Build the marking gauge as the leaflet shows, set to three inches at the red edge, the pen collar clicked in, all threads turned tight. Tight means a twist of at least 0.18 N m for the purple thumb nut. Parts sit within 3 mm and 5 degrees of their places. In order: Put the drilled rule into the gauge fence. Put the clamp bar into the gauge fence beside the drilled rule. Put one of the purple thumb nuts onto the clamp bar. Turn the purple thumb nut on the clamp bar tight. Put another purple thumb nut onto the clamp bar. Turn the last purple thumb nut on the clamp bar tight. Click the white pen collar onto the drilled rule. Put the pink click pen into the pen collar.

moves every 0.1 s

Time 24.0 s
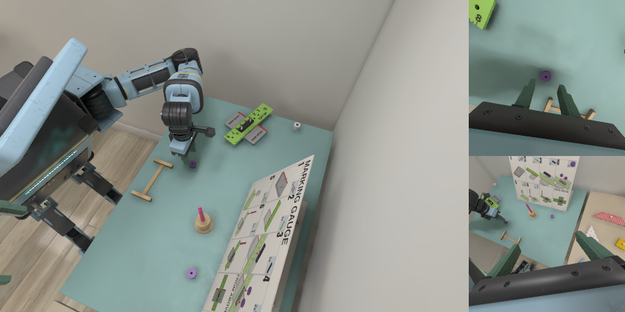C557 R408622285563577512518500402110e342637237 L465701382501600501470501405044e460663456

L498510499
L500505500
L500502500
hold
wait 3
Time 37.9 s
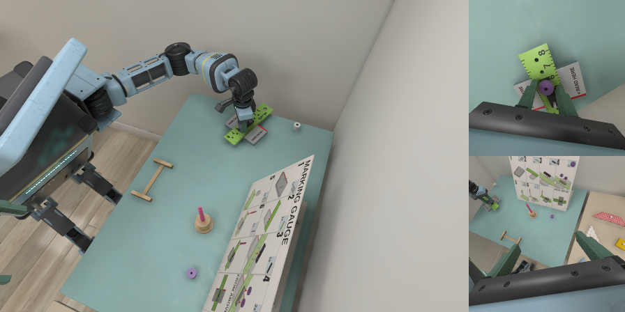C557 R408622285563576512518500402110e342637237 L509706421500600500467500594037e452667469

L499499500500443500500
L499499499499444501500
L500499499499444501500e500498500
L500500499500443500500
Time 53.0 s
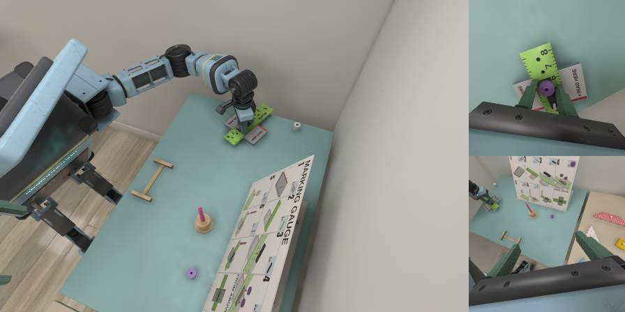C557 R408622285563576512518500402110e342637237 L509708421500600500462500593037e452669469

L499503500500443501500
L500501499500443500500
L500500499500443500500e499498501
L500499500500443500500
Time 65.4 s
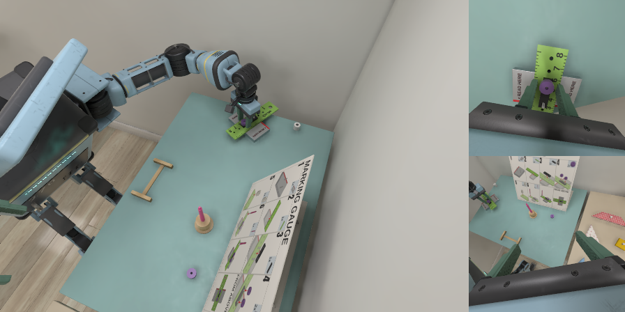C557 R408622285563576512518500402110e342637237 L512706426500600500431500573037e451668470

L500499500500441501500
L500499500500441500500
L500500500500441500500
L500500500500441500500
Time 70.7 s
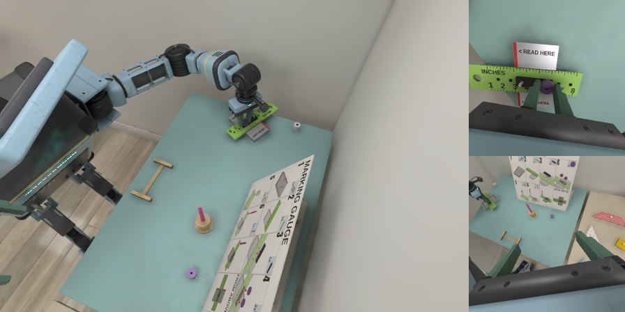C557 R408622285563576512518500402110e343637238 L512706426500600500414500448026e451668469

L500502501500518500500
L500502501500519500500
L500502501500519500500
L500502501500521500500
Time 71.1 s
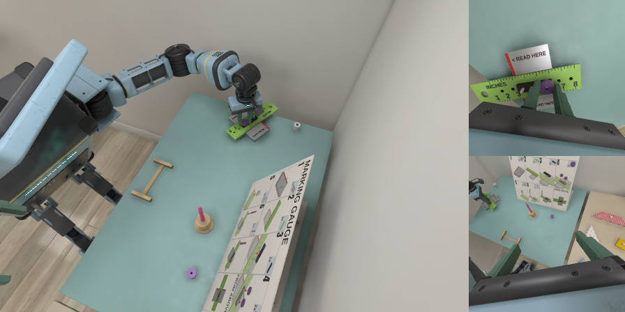C557 R408622285563576512518500402110e343637238 L512706426500600500403500474026e451668469

L500502501500534500500
L500502501500548500500
L500502501500555500500
L500502501500556500500
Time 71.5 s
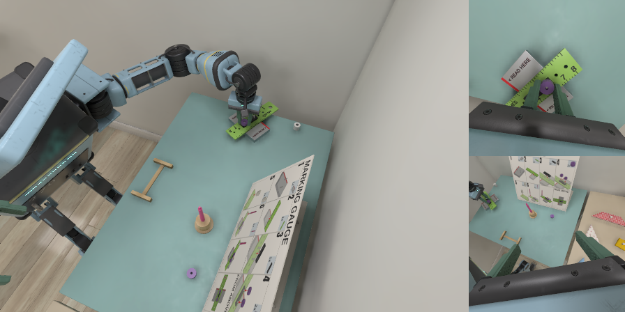C557 R408622285563576512518500402110e343637238 L512706426500600500407500537026e451669469

L500502501500557499500
L500502501501557499500
L500502501501557499500e499498501
L501502500500557499500
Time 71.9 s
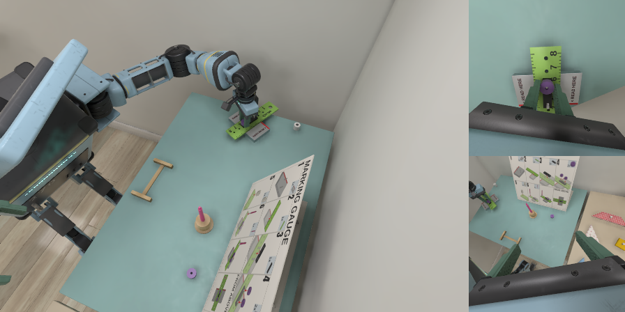C557 R408622285563576512518500402110e342637237 L512706426500600500466500594026e451669469

L501502500500557500500
L501502500500552499511
L500501500500529499500
L500499500500502500500
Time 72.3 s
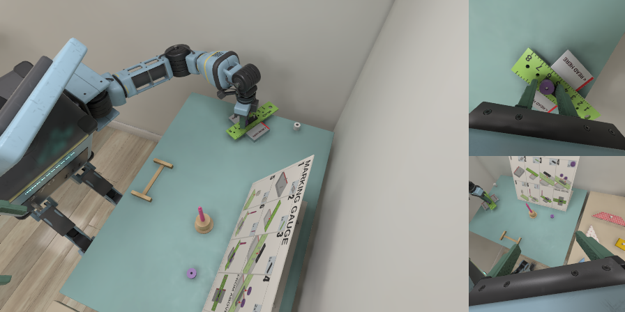C557 R408622285563577512518500402110e342637237 L512707426500600500533500594037e451669470

L500498500500473500500
L500499500500452500500
L500500500500444501500e499498501
L500500500500443501500
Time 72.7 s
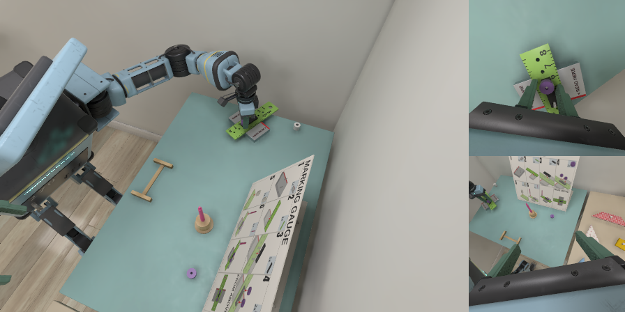C557 R408622285563576512518500402110e342637237 L512706426500600500475500597037e451669469

L500500500500442500500
L500501500500442500500
L500500500499442500500
L500500500499442500500
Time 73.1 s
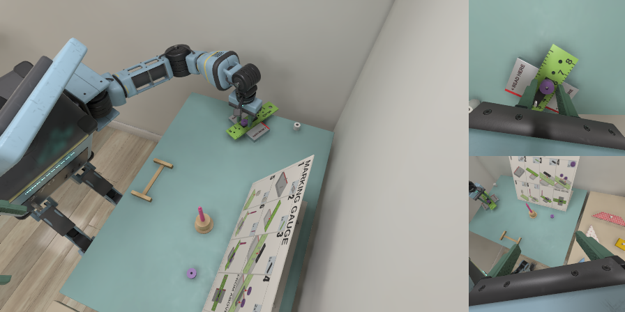C557 R408622285563576512518500402110e342637237 L512706426500600500410500544037e451669469

L500500500500442501500
L500500500500442501500e501496500
L500500500500442500500
L500499501500445500500
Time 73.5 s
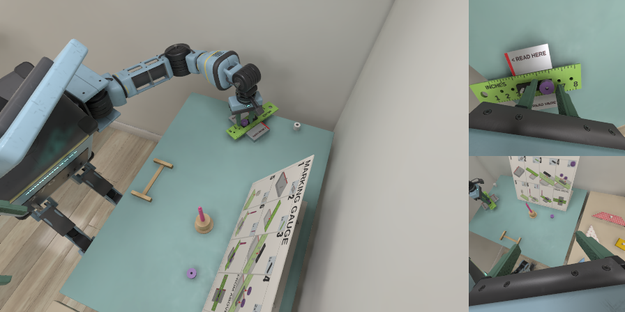C557 R408622285563577512518500402110e343637237 L512706426500600500408500461037e451668469

L500500500500458500500
L500500500500472500500
L500500500500480500500
L500500500500481500500
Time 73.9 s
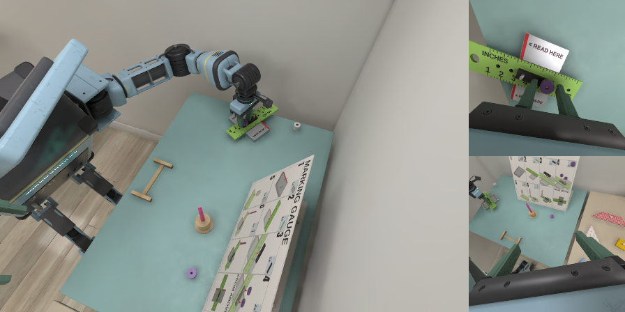C557 R408622285563576512518500402110e343637238 L512706426500600500437500422037e451668469

L500500500500481500500
L500500500500481500500
L500500500500481500500
L500500499500482500500
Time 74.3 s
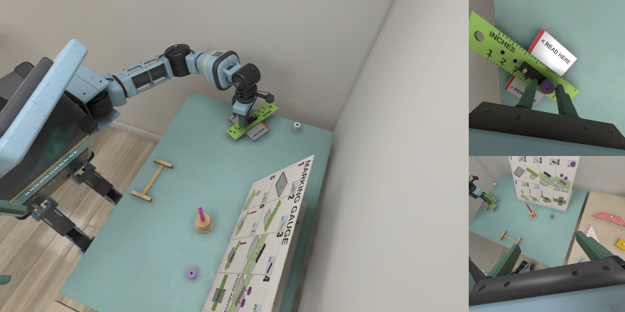C557 R408622285563576512518500402110e343637238 L512706426500600500462500407037e451669469

L500500499500482500500
L500500500500481500500
L500500501500481500500
L500500501499478501500
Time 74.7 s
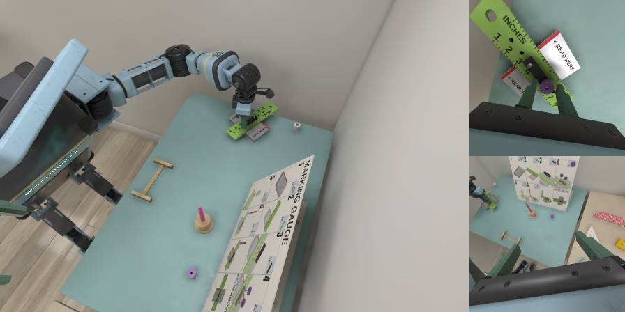C557 R408622285563576512518500402110e343637238 L512706426500600500490500401037e451669469

L500500500499465501500
L500500500500451500500
L500500500500444500500
L500500500500442501500e500498500
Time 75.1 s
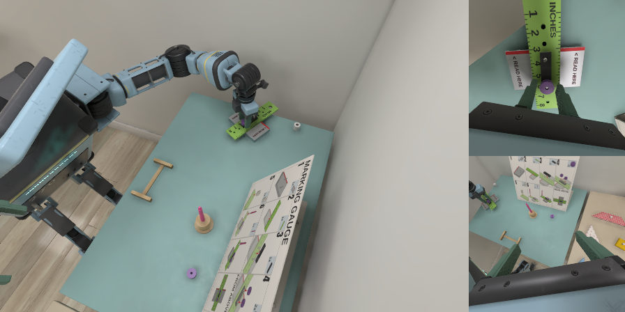C557 R408622285563576512518500402110e343637238 L512706426500600500552500415037e451669469

L500500500500442501500
L500500500500446500500
L500501500500461500500
L500500500500477500463
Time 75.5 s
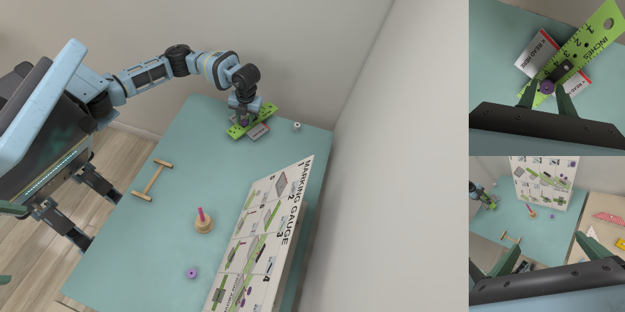C557 R408622285563576512518500402110e342637237 L512706426500600500596500473037e451669469

L500500500500490500500
hold
hold
hold
hold
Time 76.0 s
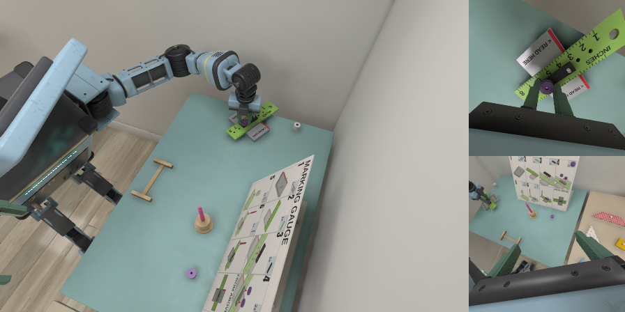C557 R408622285563576512518500402110e342637237 L512706426500600500598500482026e451669469

L500501500500524500500
L500502500500549500500
L500502500500559500500
L500503500500557500500
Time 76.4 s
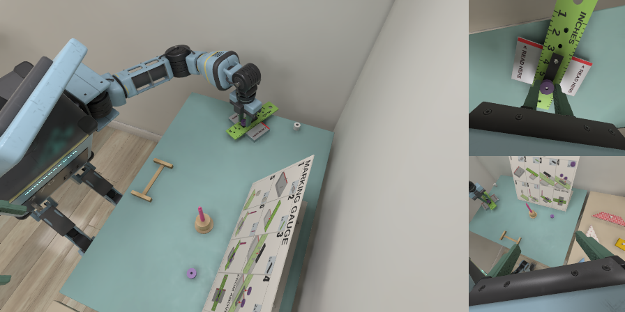C557 R408622285563576512518500402110e342637237 L512706426500600500565500424026e451669469

L500503500500546500500e500496501
L500503500500535499500
L500503500500529499500
L500503500500528500500
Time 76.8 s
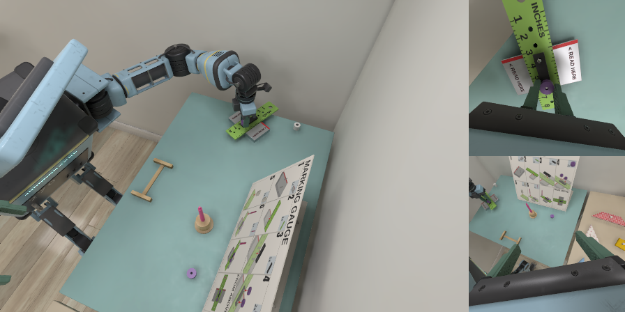C557 R408622285563576512518500402110e343637238 L512706426500600500519500402026e451668469

L500503500500528500500
L500503500500529500500
L500503500500528500500
L500503500500528500500
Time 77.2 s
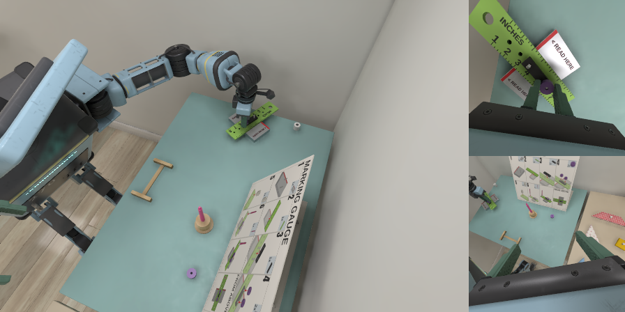C557 R407622285563576512518500402110e343637238 L512706426500600500477500403026e452668469

L500503500500528499500
L500503500500527499500
L500503501500521500500
L500503501500514500500
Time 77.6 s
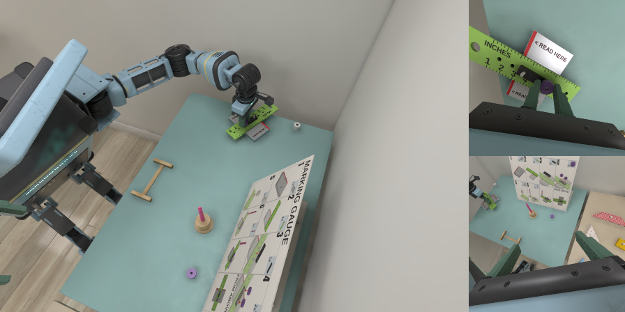C557 R407622285563576512518500402110e343637238 L512706426500600500448500415026e451669469

L500503501500510500500
L500503501500509500500
L500503501500510500500
L500503501500510500500
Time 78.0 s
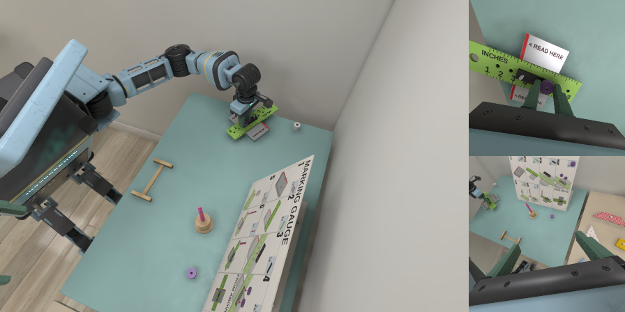C557 R407622285563576512518500402110e343637238 L512706426500600500436500423026e451669469

L500503501500510500500
L500503501500510500500
L500500500500497500500
hold
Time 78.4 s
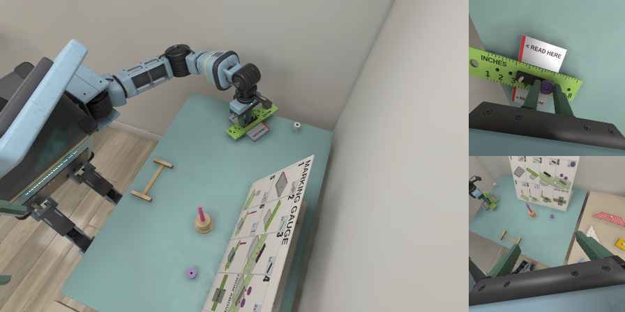C557 R408622285563577512518500402110e343637238 L512706426500600499432500427026e451669469

hold
hold
hold
L500502500500508500500
L500503500500516500500
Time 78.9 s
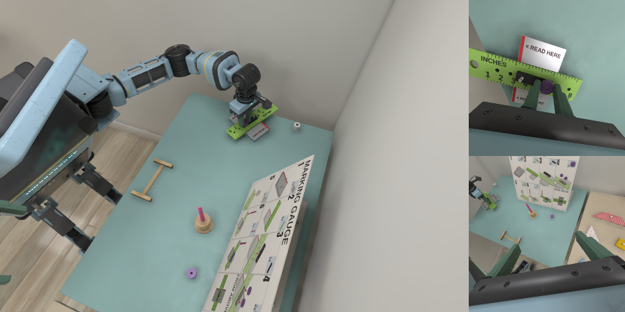C557 R408622285563576512518500402110e343637238 L512706426500600499429500429026e451669469

L500503500500516500500
L500503500500511500500
hold
hold
